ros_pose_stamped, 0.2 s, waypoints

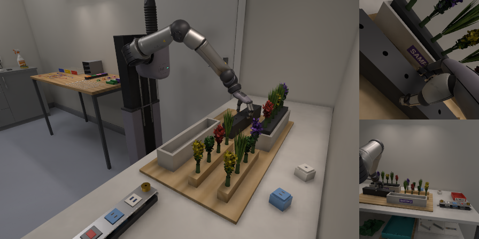R 588 42 76, 0 0 -100, 100 -6 0, 48, tips 15 10 107, 21 70 108, 2 70 109, -14 70 104. Base. Camera 900 -848 453, -57 71 -41, 79 61 -3
pose: {position: {x: 0.5876, y: 0.0415, z: 0.0763}, orientation: {x: -0.730, y: -0.684, z: 0.001, w: 0.001}}
gripper: {position: 0.0476}
thumb: {thumb_x: 0.0148, thumb_y: 0.0098, thumb_z: 0.1068}
index: {index_x: 0.0213, index_y: 0.0699, index_z: 0.1084}
middle: {middle_x: 0.0016, middle_y: 0.0702, middle_z: 0.1085}
ring: {ring_x: -0.0141, ring_y: 0.0698, ring_z: 0.1042}
base: {forward: 0.0000, left: 0.0000, turn_left: 0.000}

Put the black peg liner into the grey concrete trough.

pose: {position: {x: 0.5871, y: 0.0311, z: 0.1053}, orientation: {x: -0.730, y: -0.684, z: -0.001, w: -0.002}}
gripper: {position: 0.0330}
thumb: {thumb_x: 0.0145, thumb_y: 0.0244, thumb_z: 0.1058}
index: {index_x: 0.0208, index_y: 0.0641, index_z: 0.1093}
middle: {middle_x: 0.0019, middle_y: 0.0658, middle_z: 0.1082}
ring: {ring_x: -0.0137, ring_y: 0.0649, ring_z: 0.1041}
base: {forward: 0.0000, left: -0.0002, turn_left: 0.000}
